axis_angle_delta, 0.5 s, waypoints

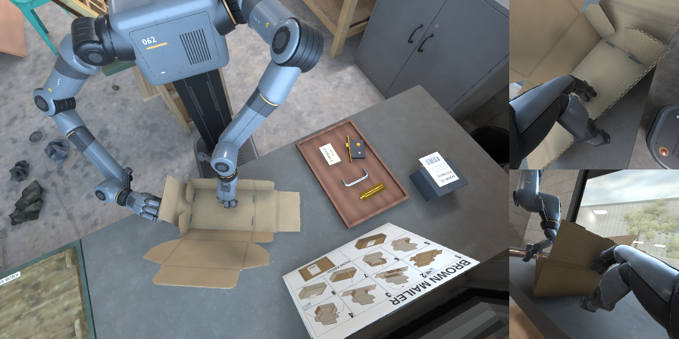R 460 -226 864, 30 73 -61, 64 32 70, 60, tips 17 8 124, 27 84 125, 6 86 125, -16 86 121. L 456 2 836, -32 18 -93, -81 45 37, 79, tips 17 0 123, 28 -95 125, 6 -96 124, -17 -94 121. Base. Camera 770 67 1690, -38 5 -92, 30 95 -7

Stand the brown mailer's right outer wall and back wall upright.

right position: 5.5 -1.1 -1.0; rotation: 0.38 0.79 -0.48 30.4; gripper: 6.2; thumb: 0.0 0.0 0.0; index: 0.0 0.2 0.0; middle: 0.0 0.0 0.0; ring: 0.0 0.0 0.0
left position: 0.0 0.3 -1.4; rotation: 0.50 0.86 0.00 2.4; gripper: 9.4; thumb: 0.0 0.0 0.0; index: 0.2 -2.0 -0.6; middle: 0.0 -0.9 0.1; ring: 0.0 0.0 0.0
base: 0.0 0.0 0.0
